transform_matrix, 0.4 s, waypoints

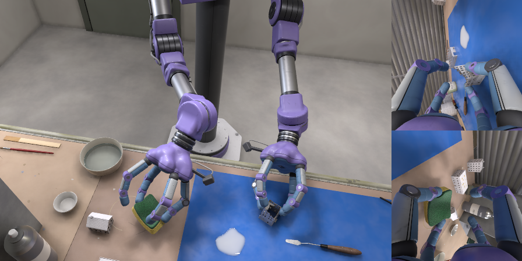R 851 -468 99, 52 -66 -55, -32 -74 59, 98, tips 0 -61 179, 57 0 178, 0 57 178, -61 3 179. L 924 -136 67, 78 -54 -33, -59 -45 -67, 61, tips 0 41 179, 40 0 179, 0 -40 179, -40 -1 179. Camera 1225 -462 825, -62 20 -76, 29 96 2
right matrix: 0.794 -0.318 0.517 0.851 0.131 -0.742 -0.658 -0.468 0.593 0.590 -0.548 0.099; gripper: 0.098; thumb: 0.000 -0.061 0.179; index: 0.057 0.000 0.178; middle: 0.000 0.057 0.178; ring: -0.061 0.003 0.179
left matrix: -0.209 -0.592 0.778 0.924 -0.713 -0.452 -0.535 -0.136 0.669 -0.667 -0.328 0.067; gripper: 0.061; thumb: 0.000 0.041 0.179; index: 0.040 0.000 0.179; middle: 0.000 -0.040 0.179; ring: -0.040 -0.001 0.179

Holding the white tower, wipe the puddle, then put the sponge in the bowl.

right matrix: 0.704 -0.090 0.704 0.887 0.374 -0.796 -0.476 -0.418 0.603 0.599 -0.527 0.099; gripper: 0.077; thumb: 0.000 -0.050 0.177; index: 0.046 0.000 0.177; middle: 0.000 0.046 0.177; ring: -0.048 0.000 0.177
left matrix: -0.222 -0.594 0.773 0.922 -0.711 -0.444 -0.546 -0.134 0.668 -0.671 -0.323 0.064; gripper: 0.047; thumb: 0.000 0.034 0.177; index: 0.030 0.000 0.175; middle: 0.000 -0.030 0.175; ring: -0.031 0.001 0.176
